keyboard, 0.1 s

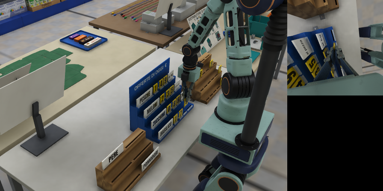R 229 937 1325, 1 100 1, 82 0 -57, 4. Base. Camera 1049, 0 57 82, 100 -1 0

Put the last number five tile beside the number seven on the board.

> a1 f10 s2 x4
